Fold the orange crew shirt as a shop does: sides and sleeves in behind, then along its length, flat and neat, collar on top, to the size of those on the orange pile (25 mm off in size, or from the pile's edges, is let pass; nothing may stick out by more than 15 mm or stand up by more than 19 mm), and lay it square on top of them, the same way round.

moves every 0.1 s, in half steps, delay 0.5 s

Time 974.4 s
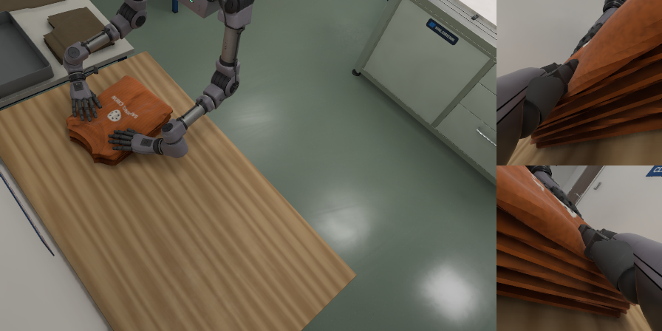C557 R384841514518589457534454418030t555604574i530643597m505654601r480645597l456622585e417783608 L434841475454589509587547483029t554395574i530357597m505347602r480356597l456378585e519783526

Rt498501500 Lt500501500
Rt497501500 Lt499500500
Rr500500502 Lt497498500
Rt498500500
Ri500499501
Rt498500500 Lt499500500
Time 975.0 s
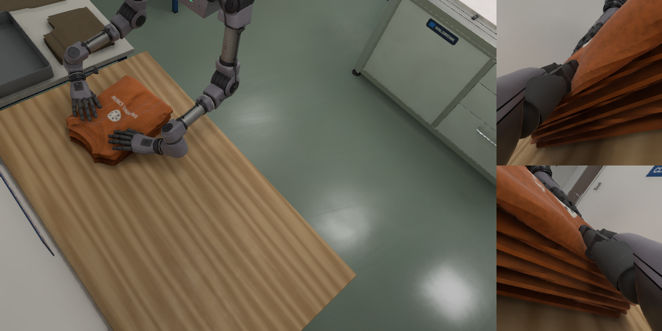C557 R384841514518589457535453419029t553604574i530643597m505654601r480644597l456622585e417783608 L434841475454589509587546483029t553396574i530357597m505347602r480356597l456378585e519783526

Rt497501501
Lt500501501m500501502
Rr500499501
Rt499500500 Lt499500501
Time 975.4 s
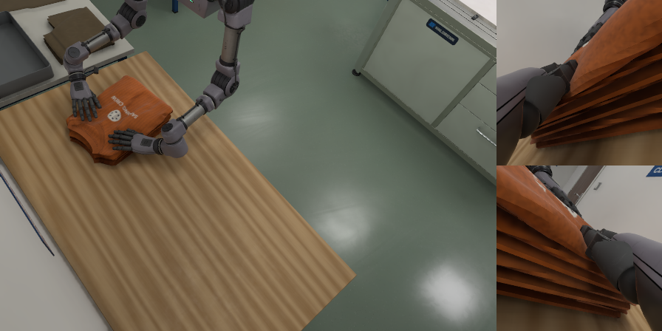C557 R384841514518588457535453419029t552605574i530643597m505654601r480645597l456622585e417783608 L434841475454589509587546483028t552395574i530357597m505347602r480355597l456378585e519783526

R500510502 Lt499500500
hold
Ri500500499
Rr500498500
Lt498499500m500501501
